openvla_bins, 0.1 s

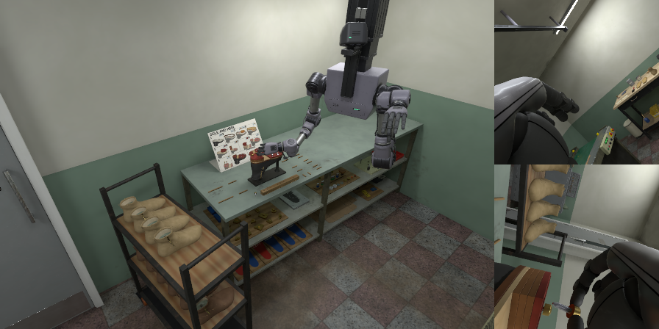R 70 -84 1973, -78 0 63, -61 23 -76, 2, tips 15 32 109, 22 55 110, 5 44 64, -12 42 57, -28 39 52. L 555 -115 1185, -21 97 -11, 49 20 85, 96, tips 15 12 123, 26 -105 124, 5 -106 125, -16 -106 122, -40 -102 103. Base. Camera 1232, -3 -84 -54

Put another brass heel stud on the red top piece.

128 128 129 128 127 128 1 128 128 128 128 128 128 128 128 128 128 128 128 128 128 128 128 128 128 128 128 128 255 128 128 128 128 128 128 128 128 128 128 128 128 128 128 128 128 128 128
